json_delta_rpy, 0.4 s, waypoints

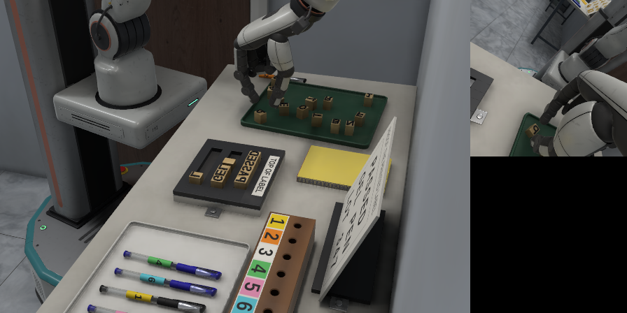R 522 -93 65, 1 7 -100, -100 -4 -2, 7, tips 29 44 177, 30 87 178, 7 57 90, -14 54 83, -30 54 78. Camera 1029 -981 598, -46 70 -55, 84 54 -2

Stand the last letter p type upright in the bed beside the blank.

{"arm": {"position": {"x": -0.4, "y": -0.1, "z": -1.3}, "rotation": {"roll": -3.5, "pitch": 0.1, "yaw": -12.5}, "thumb": {"thumb_x": 0.6, "thumb_y": -0.2, "thumb_z": 0.1}, "index": {"index_x": 0.0, "index_y": -0.6, "index_z": 0.2}, "middle": {"middle_x": 0.0, "middle_y": 0.0, "middle_z": -0.1}, "ring": {"ring_x": -0.2, "ring_y": 0.1, "ring_z": -0.1}, "little": {"little_x": 0.7, "little_y": 0.1, "little_z": 0.1}}}
